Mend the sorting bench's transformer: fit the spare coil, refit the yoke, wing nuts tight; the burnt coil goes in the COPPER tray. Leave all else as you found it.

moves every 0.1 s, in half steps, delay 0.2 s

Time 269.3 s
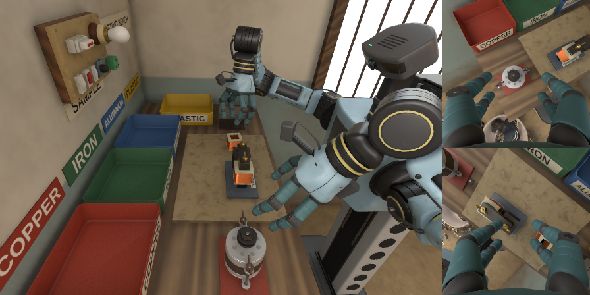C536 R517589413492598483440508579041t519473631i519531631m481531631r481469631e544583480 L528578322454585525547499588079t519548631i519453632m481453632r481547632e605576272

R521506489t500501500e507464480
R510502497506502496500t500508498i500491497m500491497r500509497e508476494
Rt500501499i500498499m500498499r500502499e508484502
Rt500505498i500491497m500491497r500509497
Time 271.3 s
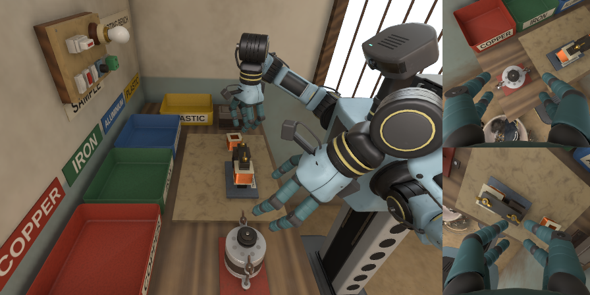C536 R523591409500600500445500584024t519480631i519520631m481520631r481480631e547568474 L528578322454585526547499588081t519549631i519452631m481452631r481548631e605575272

R500568492500522500500t500505500i500496500m500496500r500504500e507494512
R500556496498514500500i500496500m500496500r500504500e503498510
R500540500498504500500t500505500i500496500m500496500r500504500
R502524502498478500500t500505500i500496500m500496500r500504500
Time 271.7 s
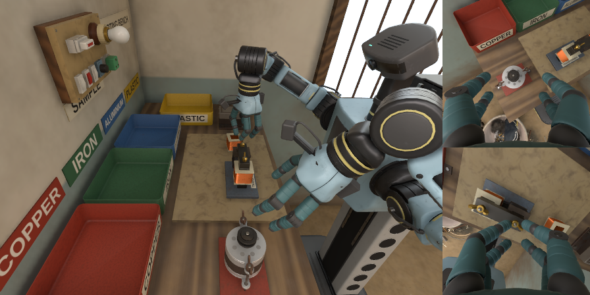C536 R523600407500600501455500589014t519486631i519516631m481516631r481484631e548566476 L528578322454585526547499588081t519549631i519452631m481452631r481548631e605576272

R502512502500448500500t500505500i500496500m500496500r500504500
R502506500500414500500t500505500i500496500m500496500r500504500
R502500500500390500500t500504500i500496500m500496500r500504500
R504500502500384500500i500496500m500496500r500504500
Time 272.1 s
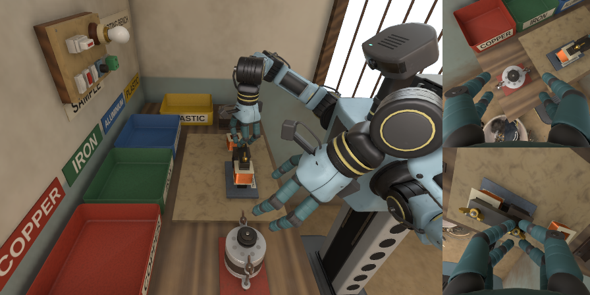C536 R522605407500600500448500585003t519492631i519511631m481511631r481489631e548567477 L528578322454585525547499588081t519549631i519452631m481452631r481548631e605575272

R500500504496394502500i500495500m500495500r500504500e494518504
R486496507482428509500t500502499i500497499m500497499r500502499
R467492510463462512500t500507497i500490495m500492496r500508496
R456490498449486515500t500511495i500485492m500487493r500515493
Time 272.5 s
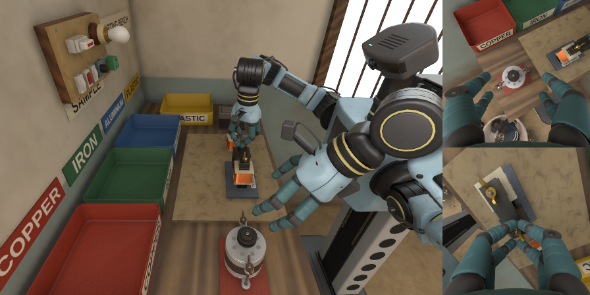C536 R522605407500600500409500540000t519495631i519508632m481507631r481493631e547571477 L528578322454585526547499588081t519549631i519452631m481452631r481548631e605575272

R457490480443496515500t500512494i500483491m500486492r500516492
R486492459441500515500i500484492
R521492449443500515500
R562494461457500512500t500510495m500486493
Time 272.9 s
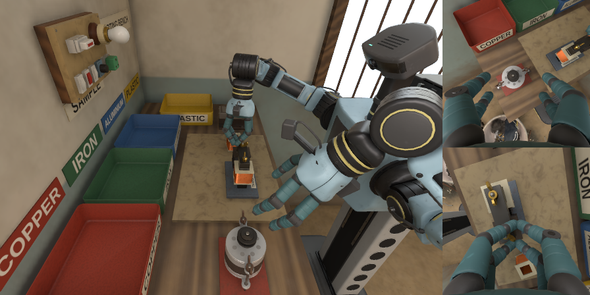C536 R516604406494597476403500524000t519496631i519507631m481505630r481494631e548576485 L528578323454585525547499588081t519549631i519452631m481452631r481548631e605576272

R585496482
R581500514m500484492r500511494
R554500547t500504498i500493497m500493497r500502499
R503500564t500501499i500497498m500496498r500500499
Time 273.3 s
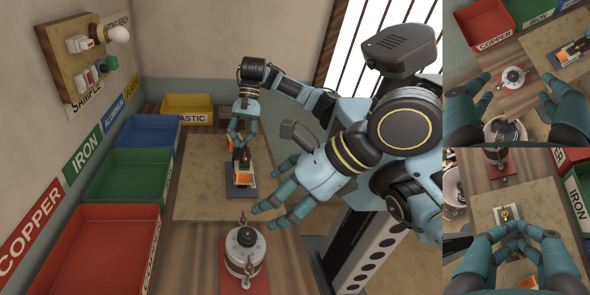C536 R522603399488587452403499524000t519496631i519507631m481508631r481497629e551582493 L528578323454585525547499588081t519549631i519452631m481452631r481548631e605576272

R458502566m500497498
R426504538
R418502504r500503499
R444502463
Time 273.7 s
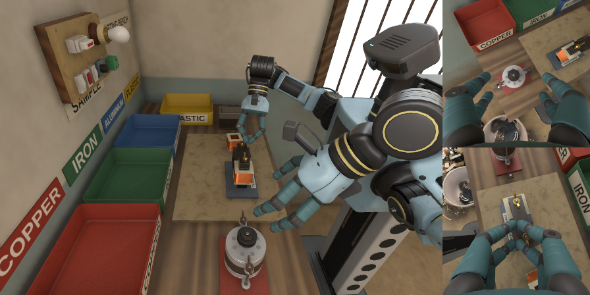C536 R526603406487586451403499524000t519495631i519508631m481506630r481493630e556584500 L529578322454585526547499588081t519549631i519452631m481452631r481548631e605575272

R485498437t500502499
R535498438
R570496454
R585498488
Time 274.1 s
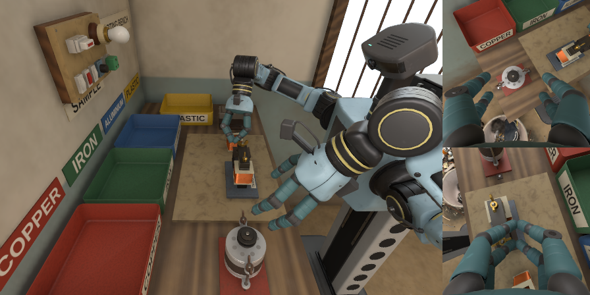C536 R515603404489587452403500524000t519495631i519508631m481506630r481493630e552584495 L528578323454585525547499588081t519549631i519452631m481452631r481548631e605575272

R577502522r500497501e530498540
R537500556
R492500570
R449502557
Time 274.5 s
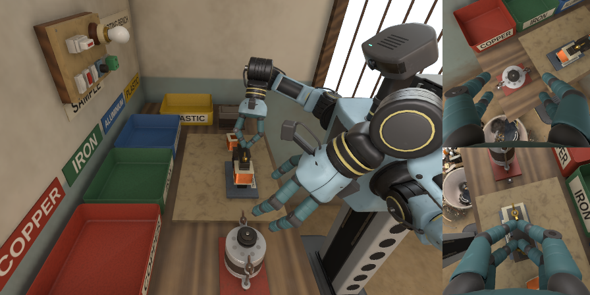C536 R526603400487587452403499524000t519495631i519508631m481510631r481496629e552583495 L528578322454585526547499588081t519549631i519452631m481452631r481548631e605576272

R422502532i500497498
R424502490
R450500453
R501498436
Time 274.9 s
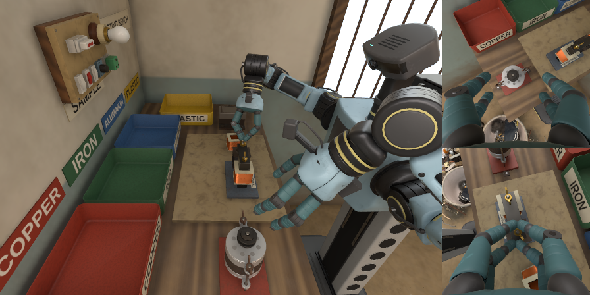C536 R521603409488586451403500524000t519495631i519508631m481505629r481492630e556585500 L529578323453585525547500588081t519549631i519452631m481452631r481548631e605575272

R547498438t500501499r500504499
R578498466e504486502
R588500497
R566502533r500496502
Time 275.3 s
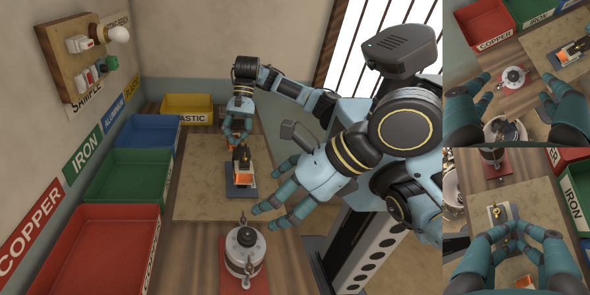C536 R517603401488587452403500524000t519495630i519508630m481508630r481496628e551584493 L528578323454585525547499588081t519549631i519452631m481452631r481548631e605576272

R527500561
R476500567r500501500
R439502557m500494498r500501500
R421502520t500502499
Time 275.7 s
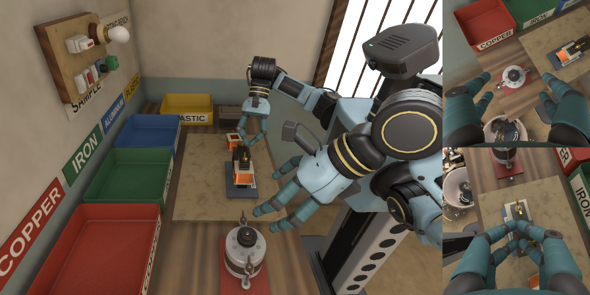C536 R527602402487586451403499524000t519495630i519508630m481510631r481495629e554583498 L528578322454585526547499588081t519549631i519452631m481452631r481548631e605576272

R427500478
R467500444
R514498433
R559498447e491484482
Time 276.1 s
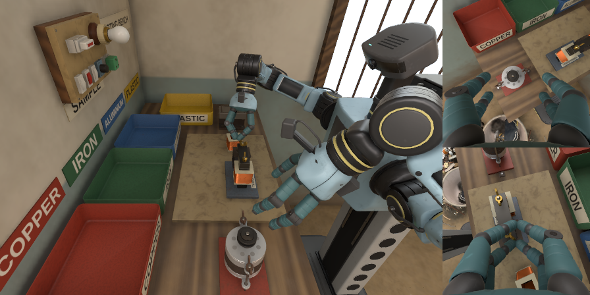C536 R517603408488587451403500524000t519495630i519508630m481506630r481492631e554585498 L528578323454585525547500588081t519549631i519452631m481452631r481548631e605575272

R586498472e508486506
R584500510r500498500
R560502543r500497501
R509498565
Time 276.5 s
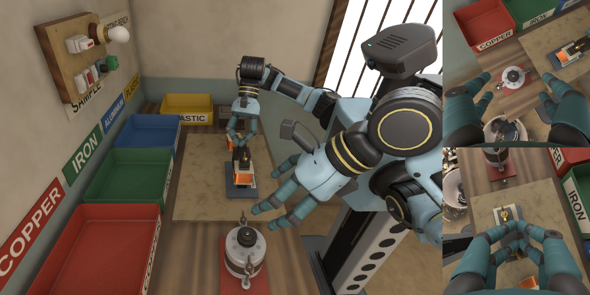C536 R521602399488587452403500524000t519495630i519508630m481510631r481499628e551583493 L528578323454585525547499588081t519549631i519452631m481452631r481548631e605576272

R467500564
R436502543
R423502512r500503499 L500500504
R441500481
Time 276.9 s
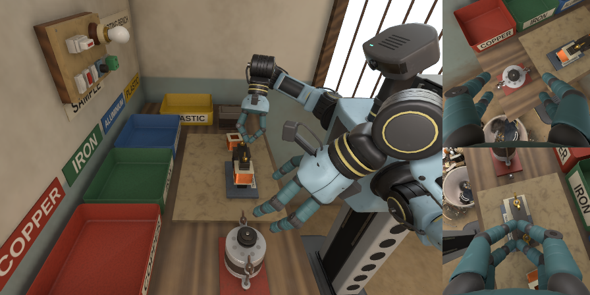C536 R526602406487587452403499524000t519495630i519508630m481506630r481493630e556584500 L529578322454585526547499588081t519549631i519452631m481452631r481548631e605575272

R464498468
R485498473
R497498486
hold
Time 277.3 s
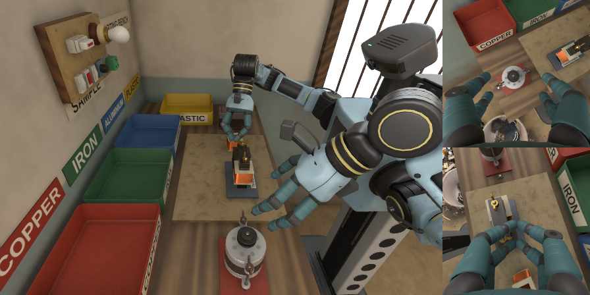C536 R515602406488587452403500524000t519495630i519508630m481506630r481493630e552585496 L528578322454585525547499588081t519549631i519452631m481452631r481548631e605576272

Ri500496499
hold
hold
R502490500508500498500t500501500i500498499m500499499r500502499
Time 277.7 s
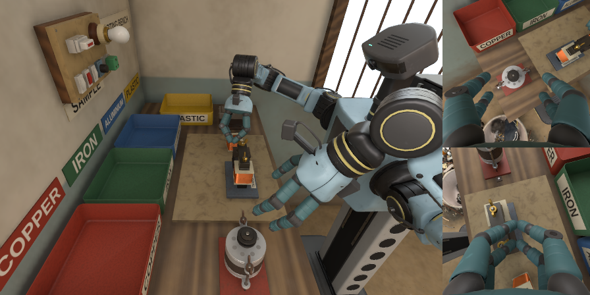C536 R514602404488587452403500524000t519495630i519508630m481507630r481493630e551585494 L528578323454585525547499588081t519549631i519452631m481452631r481548631e605576272

R502480500516504493500t500494501i500504500m500504500r500496500
R508476500529522483500t500488501i500510501m500510501r500490501
R520480503538546472500t500486501i500511501m500511501r500488501e483440441
R532488506546570466500t500491500r500491501e487432433
R538496510550586465500i500504500e492434431
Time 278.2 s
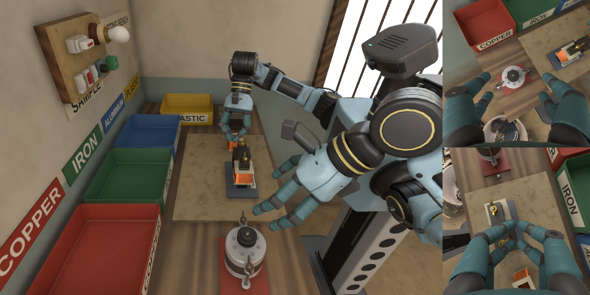C536 R515600404490590458404502527006t519490631i519511630m481510630r481490630e550581490 L528578323454585525547499588081t519549631i519452631m481452631r481548631e605576272

R537502512549584473500
R531504512543572480500e501450448
R522504509529548489500t500501500e506460466
Ri500499500e509470484
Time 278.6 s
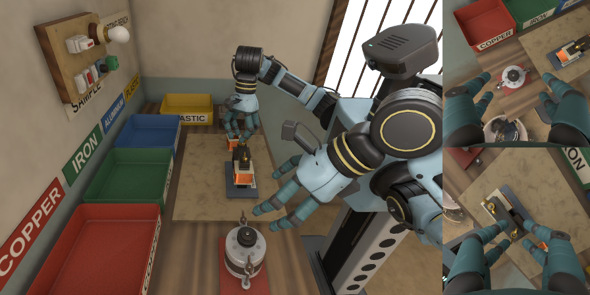C536 R520599406497599487424506565022t519481631i519519631m481518631r481482631e548571480 L528578322454585525547499588081t519549631i519452631m481452631r481548631e605576272

R508500504506510498500r500501500
hold
hold
hold
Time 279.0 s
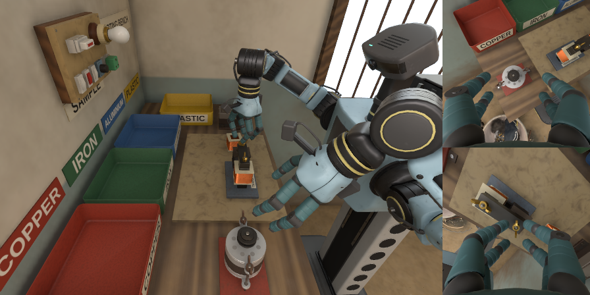C536 R522600407500600500440500580021t519482631i519519631m481518631r481481631e549565476 L528578322454585525547499588081t519549631i519452631m481452631r481548631e605576272

hold
R502504502498504500500t500504500i500495500m500495500r500505500
R502510502498506500500
R502518502498510500500t500504500i500495500m500495500r500505500
R502524502500510502500t500504500i500495500m500495500r500505500
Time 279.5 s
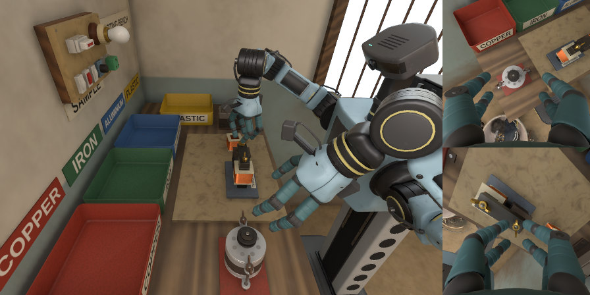C536 R523600407500600500441500580019t519482631i519517631m481518631r481483631e549565476 L528578322454585526547499588081t519549631i519452631m481452631r481548631e605576272

R502520502t500504500i500495500m500495500r500505500
R502514502t500504500i500495500m500495500r500505500
Rt500504500i500495500m500495500r500505500
R502504502t500504500i500495500m500495500r500505500
